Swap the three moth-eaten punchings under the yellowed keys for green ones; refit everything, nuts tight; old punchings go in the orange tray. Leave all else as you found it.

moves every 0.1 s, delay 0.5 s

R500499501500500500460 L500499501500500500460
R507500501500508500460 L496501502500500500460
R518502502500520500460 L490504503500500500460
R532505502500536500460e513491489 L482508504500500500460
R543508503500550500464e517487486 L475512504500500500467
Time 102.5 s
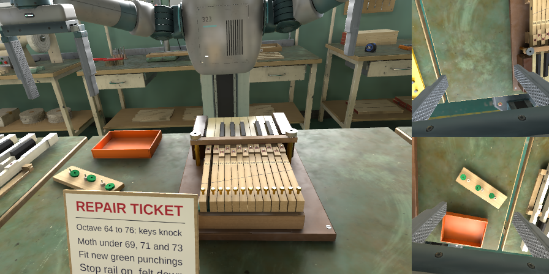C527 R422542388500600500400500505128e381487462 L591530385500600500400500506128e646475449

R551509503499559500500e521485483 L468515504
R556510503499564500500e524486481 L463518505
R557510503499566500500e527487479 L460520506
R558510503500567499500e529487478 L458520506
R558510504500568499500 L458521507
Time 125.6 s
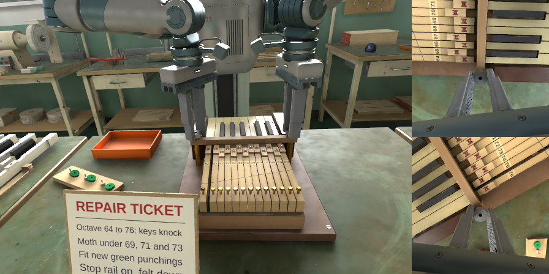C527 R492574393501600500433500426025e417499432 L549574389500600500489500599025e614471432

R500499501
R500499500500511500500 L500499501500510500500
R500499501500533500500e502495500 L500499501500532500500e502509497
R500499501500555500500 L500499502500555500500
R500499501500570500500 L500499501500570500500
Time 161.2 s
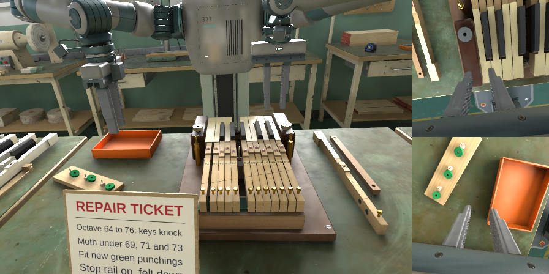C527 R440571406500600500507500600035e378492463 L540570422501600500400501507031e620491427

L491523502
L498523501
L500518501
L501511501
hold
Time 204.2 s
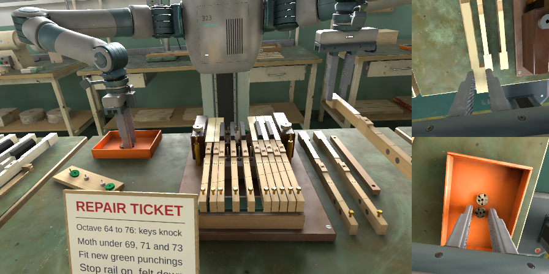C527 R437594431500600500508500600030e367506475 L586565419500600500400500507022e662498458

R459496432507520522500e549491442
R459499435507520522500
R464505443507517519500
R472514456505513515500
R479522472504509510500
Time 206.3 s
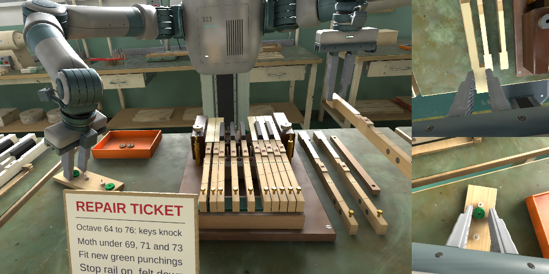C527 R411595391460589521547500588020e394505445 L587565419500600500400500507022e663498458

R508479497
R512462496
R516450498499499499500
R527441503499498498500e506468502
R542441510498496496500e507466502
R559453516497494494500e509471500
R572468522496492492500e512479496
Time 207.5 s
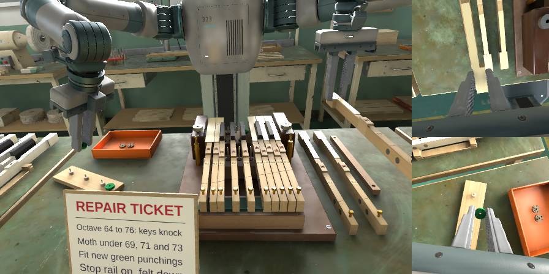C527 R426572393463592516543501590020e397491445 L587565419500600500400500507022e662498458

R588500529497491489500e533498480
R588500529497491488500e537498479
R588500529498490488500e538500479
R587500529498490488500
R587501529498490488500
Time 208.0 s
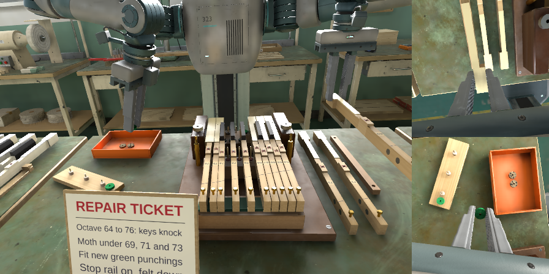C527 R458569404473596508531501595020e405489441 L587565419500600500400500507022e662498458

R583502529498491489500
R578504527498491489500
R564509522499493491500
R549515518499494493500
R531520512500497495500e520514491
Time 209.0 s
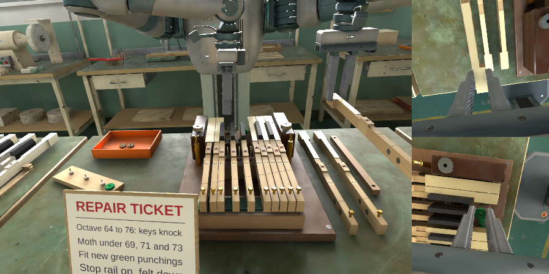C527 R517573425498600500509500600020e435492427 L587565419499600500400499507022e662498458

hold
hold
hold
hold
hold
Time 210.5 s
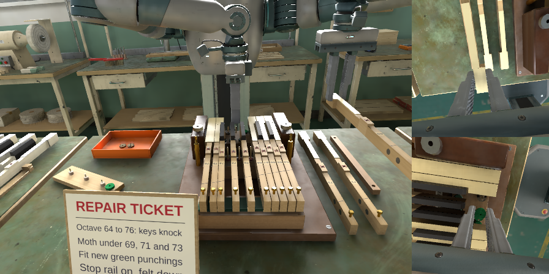C527 R520581426500600500507500600020e437496426 L587565419500600500400500507022e662498458

R500515501
hold
R499506501
hold
R499500501
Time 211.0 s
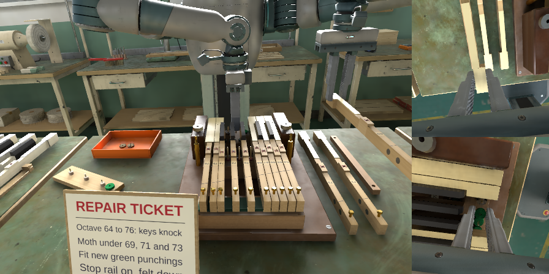C527 R520587426500600500507500600020e437500425 L587565419500600500400500507022e662498458

hold
hold
R499500501500500500510
R499500501500500500508
hold
R499499501
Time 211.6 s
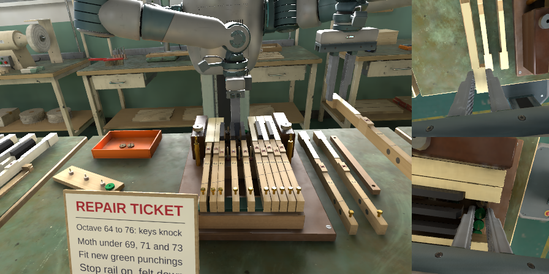C527 R520589426500600500507500600020e437502425 L587565419500600500400500507022e662498458

R496497501
R491494502
R487494502
R486498503
R488501503
hold
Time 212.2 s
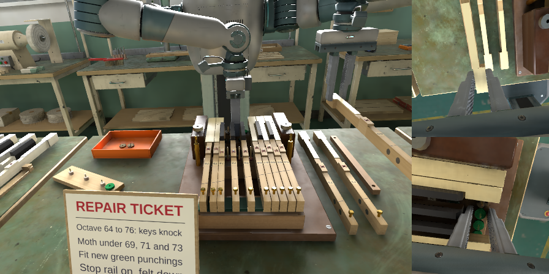C527 R520589426500600500507500600028e437502425 L587565419500600500400499507022e662498458

R496501501
hold
hold
hold
R499499501500500500489
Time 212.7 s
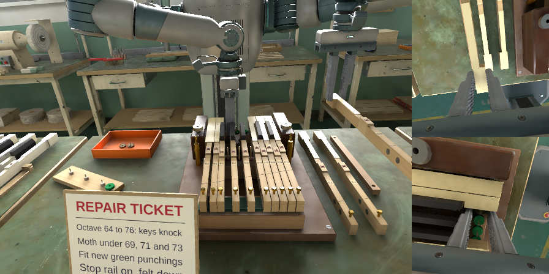C527 R516589427500600500507500600028e433502426 L587565419500600500400500507022e662498458

hold
hold
hold
hold
R499499501499500500496
hold
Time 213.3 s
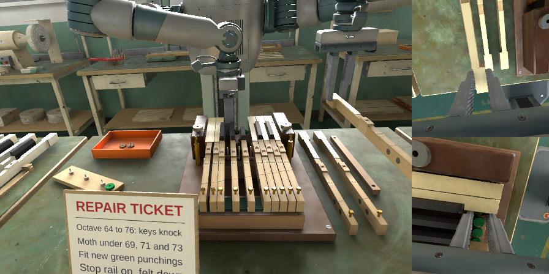C527 R515589426500600500507500600020e433502426 L587565419500600500400500507022e662498458

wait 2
R499487501
R499474501
R499461501
R497456502e495473506
R486456503e483471511
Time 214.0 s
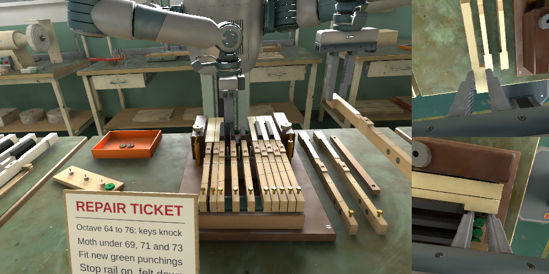C527 R515589426500600499507501600020e433502426 L587565419500600500400500507022e662498458

R470460505
R448470506
R430481507
R418491508501500500500
R413496509e421506545
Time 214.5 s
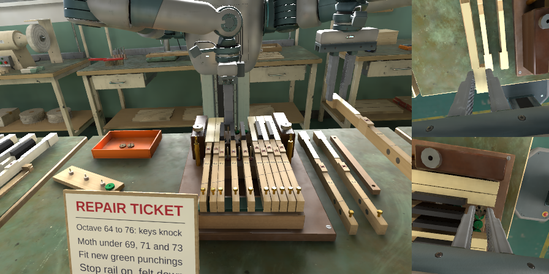C527 R514577426500600499507501600020e431494428 L587565419499600500400499507022e662498458

R412498509e423507551
R412499510e426508557
R412501510e430512561
R413505510e434518564
R421518509e444523559
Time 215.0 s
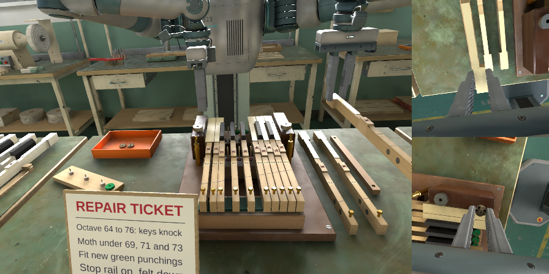C527 R490569428501600499507501600020e406491439 L587565419499600500400499507022e662498458

R432534508e457529549
R453548506e471532532
R472556503e485532515
R487555502e494529503
R495550501e499524497
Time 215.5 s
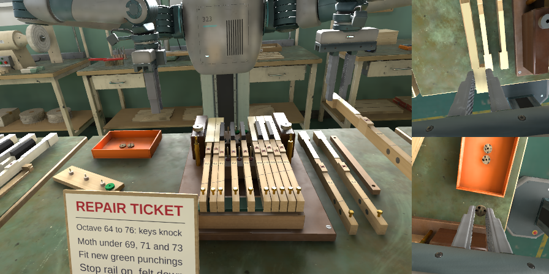C527 R457570429501600500507500600020e378496462 L587565419499600500400499507022e663498458

R499540501
R500530501
R500518501
R500509501
hold
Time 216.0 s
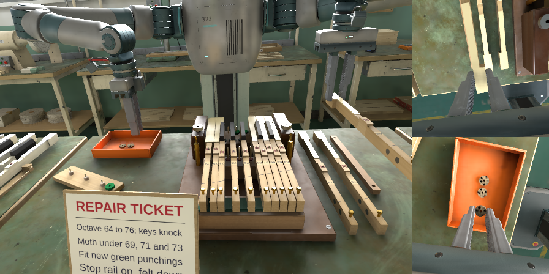C527 R445590430500600500507500600020e370507469 L587565419500600500400500507022e662498458

hold
hold
hold
hold
R500500501500500500510
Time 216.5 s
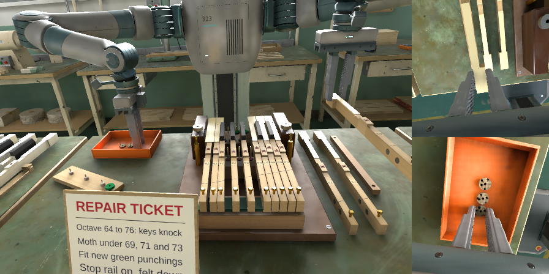C527 R444598430500600500507500600020e371511468 L587565419500600500400500507022e662498458

hold
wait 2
R500489501
R500471501
R499458493
R498455479
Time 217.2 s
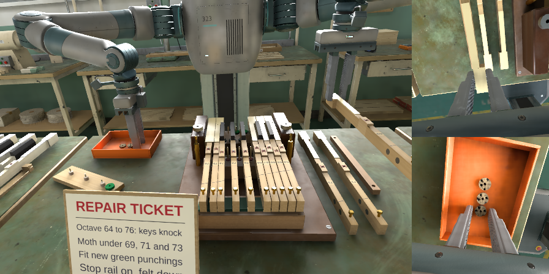C527 R444598430500600500507500600030e371511468 L587565419500600500400500507022e662498458

R495464459
R493477438e519487475
R490488423e525492467
R489494414e531495461
R489497412
R489500413
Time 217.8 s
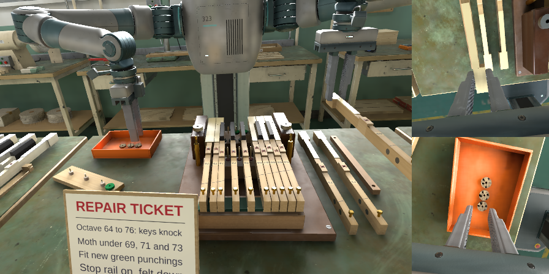C527 R444587427500600500507500600030e371505468 L587565419500600500400500507022e662498458

R490506423
R492514437
R494523457
R496527476
R498529489
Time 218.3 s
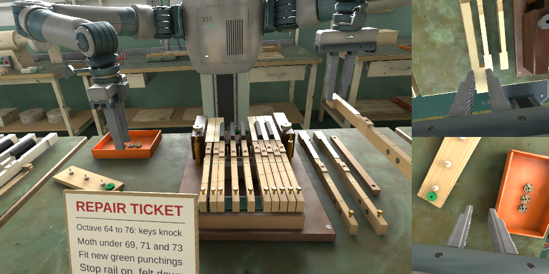C527 R442583397500600501507499600030e383504455 L587565419500600500400500507022e662498458

R498526497
R499521500
hold
R500506501
hold
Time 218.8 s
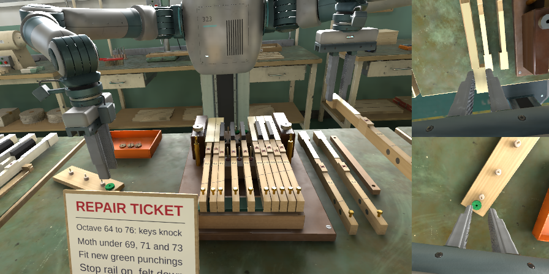C527 R440589377500600501507499600030e392509446 L587565419500600500400500507022e663498458

hold
hold
R500499501500500500487
hold
hold
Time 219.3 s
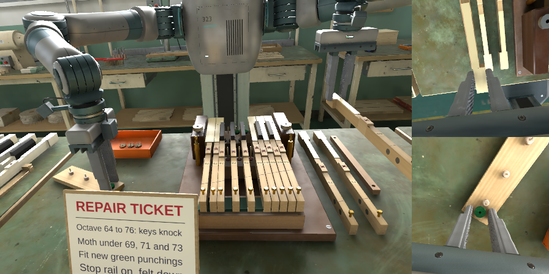C527 R440596376500600500507500600030e392512446 L587565419500600500400500507022e663498458

hold
R500499501500500500496
hold
hold
hold
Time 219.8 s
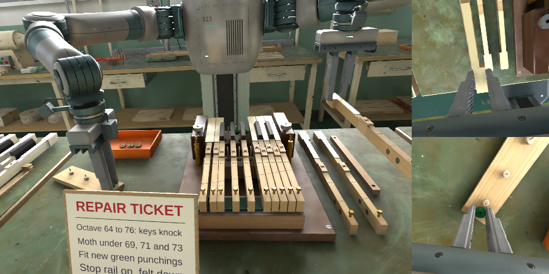C527 R440596376500600500507500600021e392512445 L587565419500600500400500507022e663498458

R500488501
R500476501
R502460502e501478501
R506449506
R518441513
R532441522
R547452531
R559468538
R566483542
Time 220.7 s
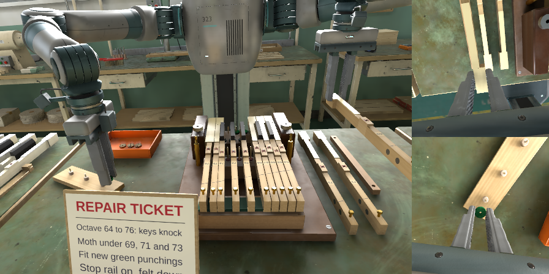C527 R440587376500600500507500600021e392507446 L587565419500600500400500507022e663498458

R570492545e522489485
R571497546e527489482
R572498547
R572499547
R571499546
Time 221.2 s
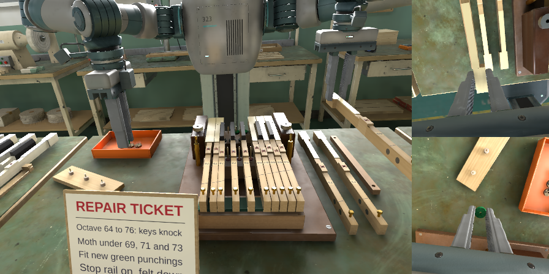C527 R457570387500600499507501600021e394497446 L587565419500600500400500507022e663498458

R571500546
R571500546e549491476
R568501544
R562504541
R550509534500500499500
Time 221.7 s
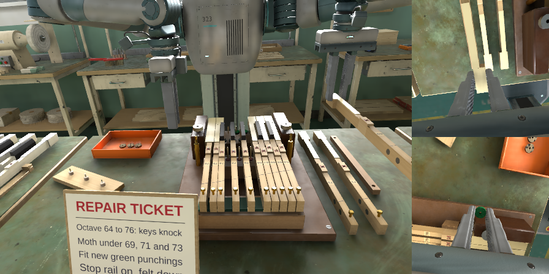C527 R484570405499600500507501600021e406493439 L587565419500600500400500507022e662498458

R538515526
R524519517
R513520510
R506515505
hold
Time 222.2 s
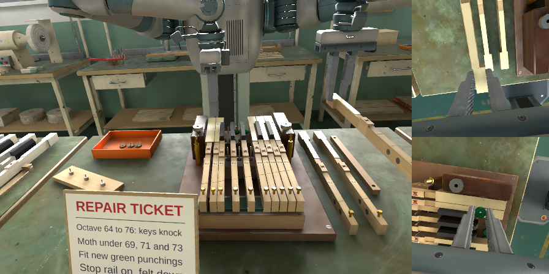C527 R509571422499600500507500600021e425490431 L587565419500600500400500507022e662498458

hold
hold
hold
R499503502
R498507502
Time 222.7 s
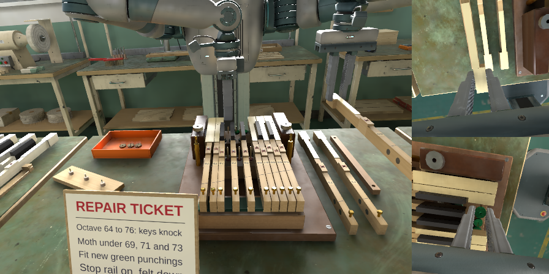C527 R515577426500600500507500600021e431494428 L587565419500600500400500507022e662498458

R498511502
R498513502
R499514501
R499514501
R499515501
R499516501
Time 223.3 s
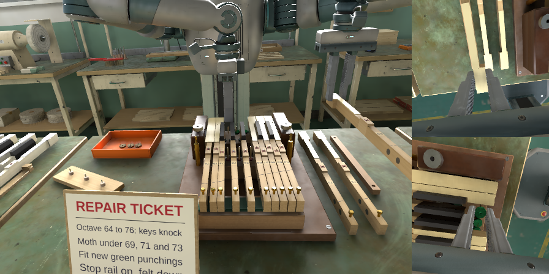C527 R515579427500600500507500600021e432495428 L587565419500600500400499507022e662498458

R499516501
R499515501
R499510501
hold
hold
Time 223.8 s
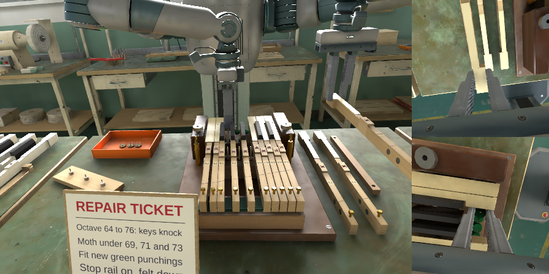C527 R515584427500600500507500600021e432499427 L587565419500600500400500507022e662498458

hold
hold
R499500501500500500510
R499499501500500500507
hold
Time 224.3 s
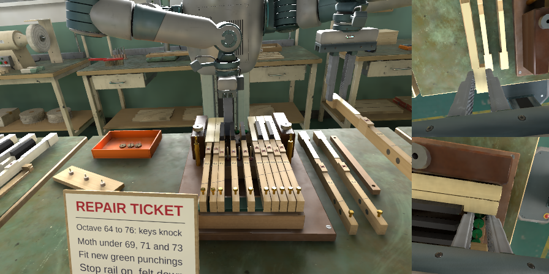C527 R515589427500600500507500600021e432502426 L587565419500600500400500507022e662498458

hold
R500492501e499492501
R500480501
R499467501
R499458502
R492452499500495500500
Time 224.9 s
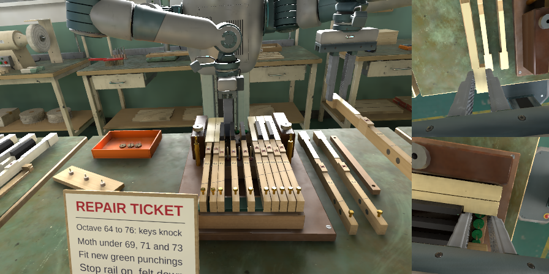C527 R515589427500600500507500600028e432502426 L587565419500600500400500507022e662498458

R480448494500486500500
R463451487500473500500
R445459479500460500500e449498521
R432470474500450500500 L492498502
R425477472500445501500 L478498503
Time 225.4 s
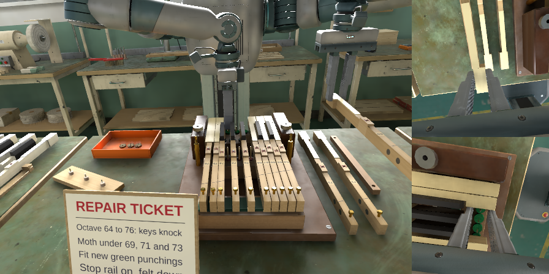C527 R515580427500600500507500600028e431494428 L587565419499600500400499507022e662498458

R422482471500443501500 L461498505
R423483471500443501500 L443498507
R424484471500444501500 L430498508e446487453
R428485473500447501500 L419498510e435485449
R435486476500452501500 L414498511e425485449
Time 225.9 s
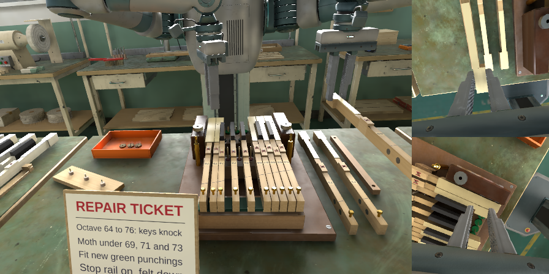C527 R499564419501600500465501594028e412492436 L586565419499600500400499507022e661498457

R448488481499461501500 L411498511e419486452
R462491487499471501500 L411498511e417489457
R477494492499482501500 L418501510e420493464
L429504509e430498472
L449510507e448503481
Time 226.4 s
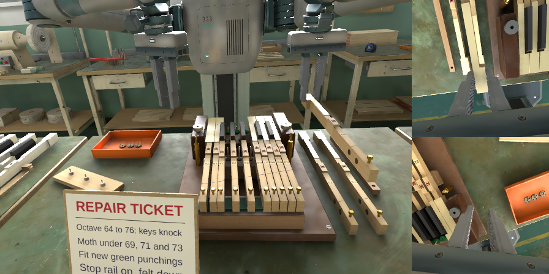C527 R471558407501600500412501547028e393496447 L563565421500600500400500507022e642493439

L468514505
R501499501500499500500 L484512503
hold
hold
hold
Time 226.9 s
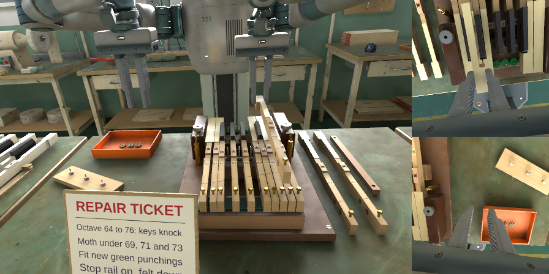C527 R458555402500600500401500516028e389497450 L531566423501600500400501507022e614490425

hold
hold
hold
R502499501 L502499501
hold
